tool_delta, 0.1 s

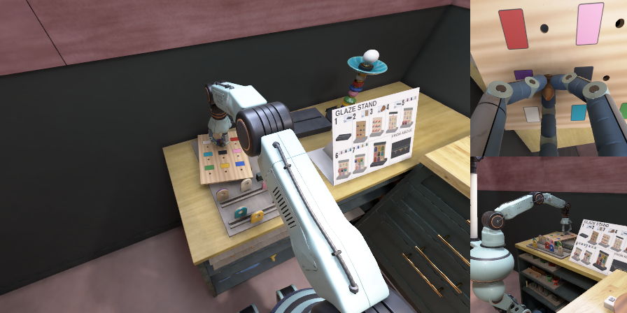R -61 642 649, 0 100 1, -41 1 -91, 6, tips 0 -11 146, 10 5 146, -10 6 146. Base. Camera 697, 0 75 66, 100 0 0

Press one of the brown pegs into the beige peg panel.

R500500508500501500494t500502499i497499499m503498499 B500500500
